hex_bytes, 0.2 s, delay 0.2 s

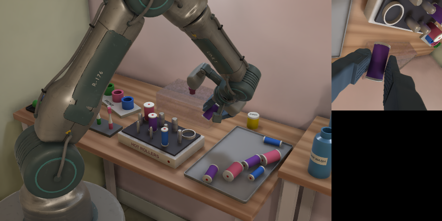R 122 630 1092, -25 69 68, -76 -58 30, 26. Base. Camera 780, -1 51 86, 100 2 0

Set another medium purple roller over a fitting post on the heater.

87F8867E87A57B2635FF8800800800
